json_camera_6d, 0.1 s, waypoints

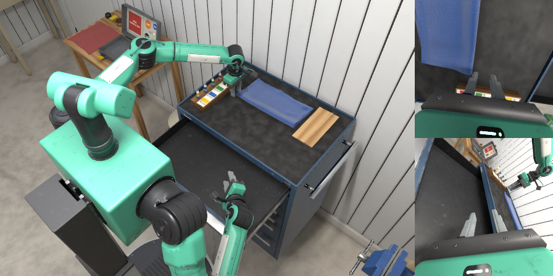R 81 157 1336, -12 -52 84, 34 -82 -46, 38. L 130 -213 1595, 8 59 80, -69 61 -39, 29. Base. Camera 2175, -7 -61 -79
{"right": {"position": [0.081, 0.157, 1.336], "rotation": [-0.932, -0.233, -0.276, 0.341, -0.821, -0.458], "gripper": 0.038}, "left": {"position": [0.130, -0.213, 1.595], "rotation": [0.721, 0.519, -0.459, -0.688, 0.615, -0.385], "gripper": 0.029}, "base": [0.000, 0.000, 0.000]}

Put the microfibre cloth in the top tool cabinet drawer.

{"right": {"position": [0.151, 0.092, 1.370], "rotation": [-0.820, -0.357, -0.447, 0.478, -0.857, -0.191], "gripper": 0.034}, "left": {"position": [0.135, -0.222, 1.607], "rotation": [0.715, 0.526, -0.461, -0.693, 0.620, -0.368], "gripper": 0.032}, "base": [-0.001, 0.000, 0.000]}
